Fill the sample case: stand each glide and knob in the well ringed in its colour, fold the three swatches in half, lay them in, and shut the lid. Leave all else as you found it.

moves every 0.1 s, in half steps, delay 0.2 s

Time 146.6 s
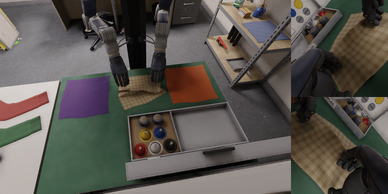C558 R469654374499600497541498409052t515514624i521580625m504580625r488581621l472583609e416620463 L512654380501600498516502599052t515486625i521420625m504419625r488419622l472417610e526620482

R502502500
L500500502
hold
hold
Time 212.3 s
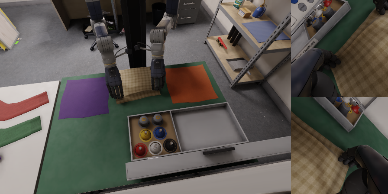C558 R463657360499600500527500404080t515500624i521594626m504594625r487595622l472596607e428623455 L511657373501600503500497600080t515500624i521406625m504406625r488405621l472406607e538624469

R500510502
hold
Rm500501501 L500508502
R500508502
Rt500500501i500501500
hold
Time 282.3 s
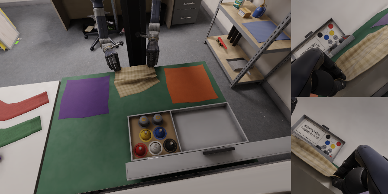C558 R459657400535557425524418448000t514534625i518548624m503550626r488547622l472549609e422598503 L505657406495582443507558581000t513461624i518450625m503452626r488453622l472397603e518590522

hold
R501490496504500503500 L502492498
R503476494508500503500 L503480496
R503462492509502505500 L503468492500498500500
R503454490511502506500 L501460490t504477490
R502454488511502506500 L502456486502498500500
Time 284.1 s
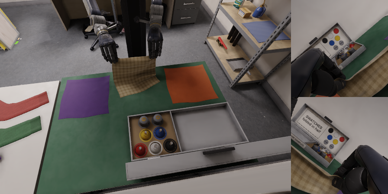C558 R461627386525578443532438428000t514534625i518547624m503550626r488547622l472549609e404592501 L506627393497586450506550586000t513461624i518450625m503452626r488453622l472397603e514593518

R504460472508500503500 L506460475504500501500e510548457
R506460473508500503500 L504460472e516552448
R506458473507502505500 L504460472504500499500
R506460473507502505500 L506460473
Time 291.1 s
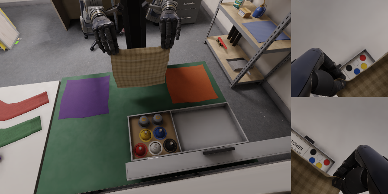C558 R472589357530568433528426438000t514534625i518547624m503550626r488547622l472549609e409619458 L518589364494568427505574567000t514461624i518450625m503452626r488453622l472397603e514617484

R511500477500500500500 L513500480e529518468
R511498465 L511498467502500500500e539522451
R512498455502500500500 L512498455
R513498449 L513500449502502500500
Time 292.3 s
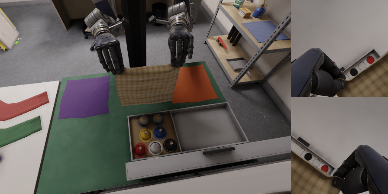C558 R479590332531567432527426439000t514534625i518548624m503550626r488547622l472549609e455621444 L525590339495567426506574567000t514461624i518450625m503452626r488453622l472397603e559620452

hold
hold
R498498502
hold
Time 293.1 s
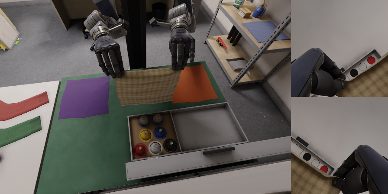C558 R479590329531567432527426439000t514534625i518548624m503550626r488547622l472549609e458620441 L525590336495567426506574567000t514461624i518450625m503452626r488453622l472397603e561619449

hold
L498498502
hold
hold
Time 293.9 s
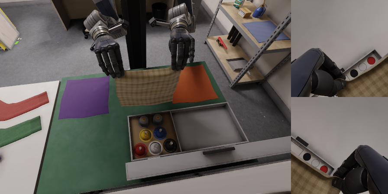C558 R479590329531567432527426439000t514534625i518548624m503550626r488547622l472549609e458620441 L525590336495567426506574567000t514461624i518450625m503452626r488453622l472397603e561619448

B500511500
B500523500
B500535500
B500546500
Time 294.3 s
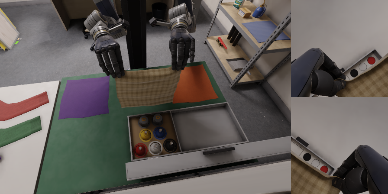C558 R480590329531567432527426439000t514534625i518548624m503550626r488547622l472549609e460620442 L525590336495567426506574567000t514461624i518450625m503452626r488453622l472397603e562619449

L507500505500500502500 B500554500
B500559500
L500498502 B500561500
B500560500
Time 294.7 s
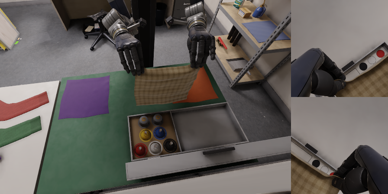C558 R503589333531567432527426439000t514534625i518548624m503550626r488547622l472549609e485620445 L548590340495567426505574567000t514461624i518450625m503452626r488453622l472397603e587619452

B500557500
B500551500
B500543500
B500532500
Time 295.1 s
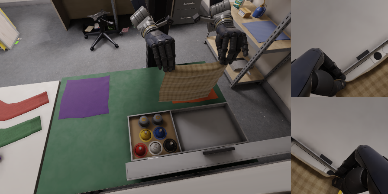C558 R528590336530567432527426439000t514534625i518548624m503550626r488547622l472549609e509620449 L574590343494567426505574567000t514461624i518450625m503452626r488453622l472397603e612619456

B500519500
B500507500
hold
hold
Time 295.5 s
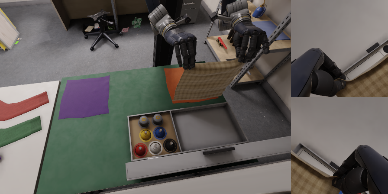C558 R541589338530567432527426439000t514534625i518548624m503550626r488547622l472549609e519620450 L587590345494567426505574567000t514461624i518450625m503452626r488453622l472397603e621619457

hold
hold
hold
hold
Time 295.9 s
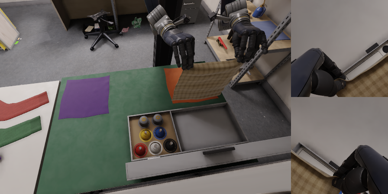C558 R539590338531567432527426439000t514534625i518548624m503550626r488547622l472549609e519620450 L585590345495567426505574567000t514461624i518450625m503452626r488453622l472397603e621619457

hold
hold
hold
hold
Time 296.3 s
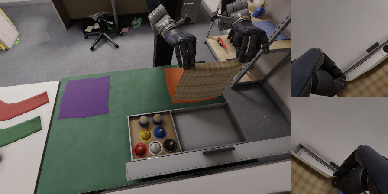C558 R540590338531567432527426439000t514534625i518548624m503550626r488547622l472549609e519620450 L586590345494567426505574567000t514461624i518450625m503452626r488453622l472397603e621619457

R503498492502500500500 L503498492502500500500
R505496482504500503500 L505496482504500499500
R504494470508500503500 L506494473508500499500
R505494466510500503500 L505492466510500499500
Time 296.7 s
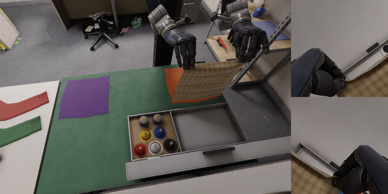C558 R540589338531567433527426438000t514534625i518548624m503550626r488547622l472549609e520619449 L586589344494567426505574567000t514461624i518450625m503452626r488453622l472397603e622619456

R507494467509500505500 L505492466510500499500
R507494469507500505500 L504494470508500499500
R504494472508500503500 L504496474508500499500
R503498476510500503500 L503498476510500499500
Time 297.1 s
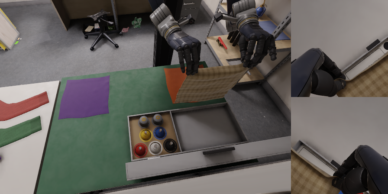C558 R541589330528573437529431434000t514534625i518548624m503550626r488547622l472549609e528614441 L587589337495573431506569572000t514461624i518450625m503452626r488453622l472397603e628613446

R503506478509500505500 L503506478510498499500
R501516480509502505500 L501516480510498499500
R501524482510502503500e512486486 L501524482510500499500
R502526484508500503500e510488487 L500526484508500499500
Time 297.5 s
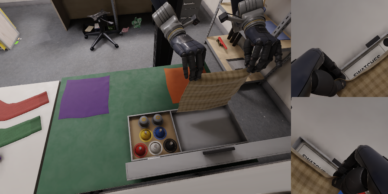C558 R543590324525578443532438429000t514534625i518548624m503550626r488547622l472549609e534609432 L588590331496578438505563578000t514461624i518450625m503452626r488453622l472397603e631608437

R503526482508500503500 L503526482508500499500
R501524480508500503500 L503524480508500499500
R501524480506500503500 L501524478506500499500
R501524480504500503500 L501524480504500499500e504488486
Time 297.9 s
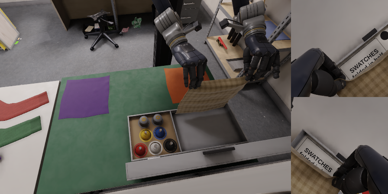C558 R543595320523582448533443425000t514534625i518548624m503549626r488547622l472549609e535607430 L589595327496582443506557582000t514461624i518450625m503452626r488453622l472397603e631606435

R503522480 L501522480504500499500
R503522480502500500500 L503522480
R501522478 L503522480502500500500
R501522478502500500500 L503522480
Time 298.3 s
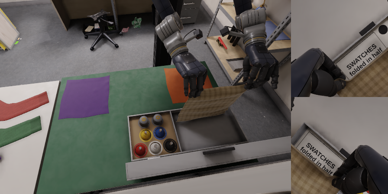C558 R544601315522584451534446423000t514534625i518548624m503549626r488547622l472549609e535606427 L589601322496584447506554584000t514461624i518450625m503452626r488453622l472397603e632604433

R503522480502500502500 L501522478502500500500
R503522480502500502500 L501522478
R501522478 L501522478502500500500
R501522478502500500500 L501522480
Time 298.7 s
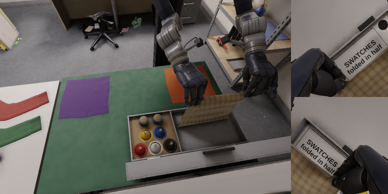C558 R544606310521585452535448422000t514534625i518548624m503549626r488547622l472549609e534605425 L590606317496585448506552585000t514461624i518450625m503452626r488453622l472397603e631603431

R503524480 L503522480502500498500
R501522480502502500500 L503522480
R501520478 L501522478
R503520478502500502500 L501520478502500500500
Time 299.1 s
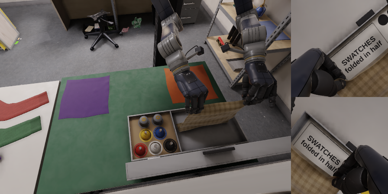C558 R545612305521586454535449421000t514534625i518548624m503549626r488547622l472549609e533603421 L591611312496586450506551586000t514461624i518450625m503452626r488453622l472397603e630602428

R503522478 L503520478
R501522478502500500500 L503522478502500500500
R501522478502500500500 L503522478502500498500
R503520478e499484478 L501520478502500498500
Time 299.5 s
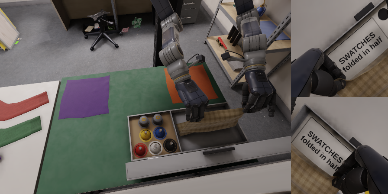C558 R546617299520587455535451420000t514534625i518548624m503549626r488547622l472549609e532601417 L592617306496587451506549587000t514461624i518450625m503452626r488453622l472397603e628600424

R503520478502500500500 L501520478
R501520478 L503520478502500500500
R501520478502500502500 L503520478
R503520478 L501520478502500500500
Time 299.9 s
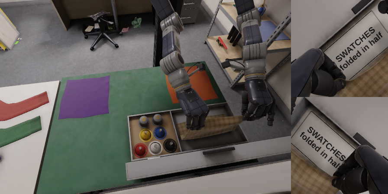C558 R547622295520588457536453419000t514534625i518548624m503549626r488547622l472549609e531598413 L592622302497588453507548588000t514461624i518450625m503452626r488453622l472397603e626598421

R503518482 L503518480
R500514484 L502514484
R502510488502500500500 L501510490
R499506492 L499504494500500500500
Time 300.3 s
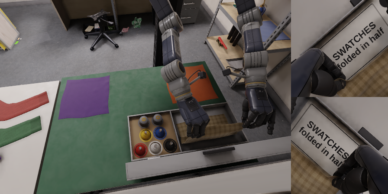C558 R547626289519589458536454419000t514534625i518548624m503549626r488547622l472549609e529596409 L593627297496589454506546589000t514461624i518450625m503452626r488453622l472397603e624595417

L500502498
hold
R499498504
hold
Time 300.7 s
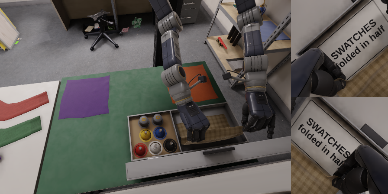C558 R548628287519589459536455419000t514534625i518548624m503549626r488547622l472549609e528594406 L593628294496589454506546589000t514461624i518450625m503452626r488453622l472397603e623593416

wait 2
R498504502 L497504504502500498500
R497510504 L497510504
R497516506 L495514505
R497518510502502502500 L495518509502500500500
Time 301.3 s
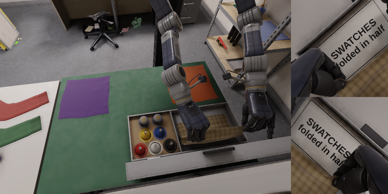C558 R548629287519589459536455419000t514534625i518548624m503549626r488547622l472549609e528595406 L593629295497589455507545589000t514461624i518450625m503452626r488453622l472397603e622593415

R496516514 L496518514
R498514516502500500500 L498516516502500498500
R495516518504500501500 L497514518504500499500e503502505
R495516520504500503500 L495514520e503502505
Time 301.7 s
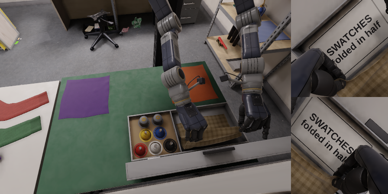C558 R547633289517590459536456418000t514534625i518548624m503549626r488547622l472549609e528596407 L592633296497590456507544590000t514461624i518450625m503452626r488453622l472397603e622595416

R497514520504500503500 L495514520504498501500e501506506
R497514520504500501500 L497514520504498501500
R497514518504500501500 L497514520504500499500
R495514518 L495516520504502499500
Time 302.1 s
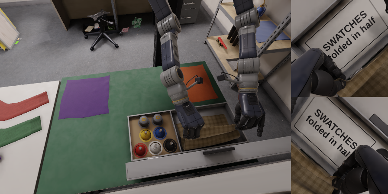C558 R547637293516591462537459417000t514534625i518548624m503549626r488547622l472549609e528599411 L592637300497591459506541591000t514461624i518450625m503452626r488453622l472397603e623597419

R495514520504500503500 L495514518504500499500
R497514520 L495512518504500501500
R497514520504500503500 L495514520504500501500
R495514520 L497514520504500499500
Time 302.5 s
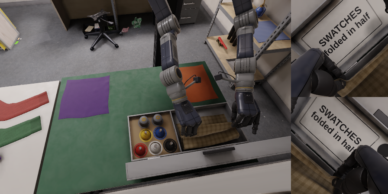C558 R546640296516592464537461416000t514534625i518548624m503549626r488547622l472549609e528601413 L591640303498592461507539592000t514461624i518450625m503452626r488453622l472397603e623599420

R497512518504500501500 L497512520504500499500
R497512520504500501500 L497512520
R495512518504500501500 L495512518502500500500
R498510516 L498508516504500501500
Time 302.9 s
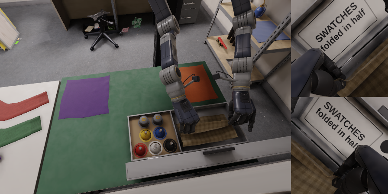C558 R545644300515593467537464415000t514534625i518548624m503549626r488547622l472549609e528603416 L591644308498593464507536593000t514461624i518450625m503452626r488453622l472397603e623602424

R498506512502500502500 L498506512
R499504510 L499504510
hold
hold
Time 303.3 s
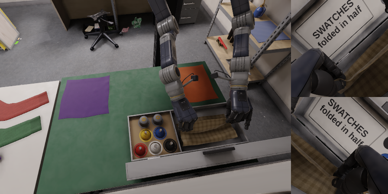C558 R545646303514594468538465414000t514534625i518548624m503549626r488547622l472549609e528604418 L590646310498594466507534594000t514461624i518450625m503452626r488453622l472397603e623602425

hold
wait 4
R497502506 L497502506
R497504510502498500500e504496499 L496506512502500498500
R496508514504498501500 L498510516
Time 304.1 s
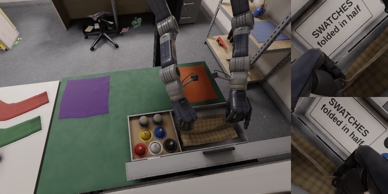C558 R545646303513594468538466414000t514534625i518548624m503549626r488547622l472549609e528605419 L590646311498594466507534594000t514461624i518450625m503452626r488453622l472397603e623603425

R498510516504500501500 L497512518504500501500
R497514518504500501500 L495514520504500501500
R495512518504500503500 L495512520504500499500
R496510516 L495510518
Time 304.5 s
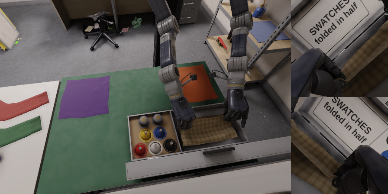C558 R544649306513595471538468413000t514534625i518548624m503549626r488547622l472549609e529605420 L590649314498595468507532595000t514461624i518450625m503452626r488453622l472397603e623604427

R496508514502500500500 L498508516502500500500
R497506510 L498506512
R499504508502500500500 L499504508502500500500
L499502506
